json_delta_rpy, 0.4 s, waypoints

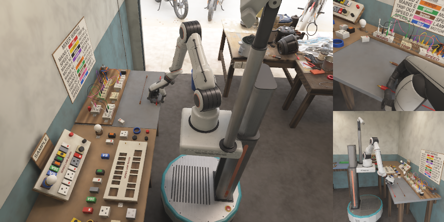R 378 -329 -3, 0 31 -95, 100 1 0, 0, tips 25 52 154, 26 77 156, 9 61 99, -14 57 88, -30 56 80. Base. Camera 186 869 1132, 7 -70 -71, -100 -9 0

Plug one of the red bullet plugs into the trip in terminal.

{"arm": {"position": {"x": -0.2, "y": 0.5, "z": 17.4}, "rotation": {"roll": 0.2, "pitch": -0.3, "yaw": 0.1}, "thumb": {"thumb_x": 0.5, "thumb_y": 3.0, "thumb_z": -1.1}, "index": {"index_x": 0.1, "index_y": -1.9, "index_z": -0.7}, "middle": {"middle_x": 0.0, "middle_y": 0.5, "middle_z": -5.7}, "ring": {"ring_x": -0.9, "ring_y": 1.0, "ring_z": -5.4}, "little": {"little_x": 0.1, "little_y": 1.3, "little_z": -4.3}}, "base": {"forward": 0.0, "left": 0.1, "turn_left": 0.0}}
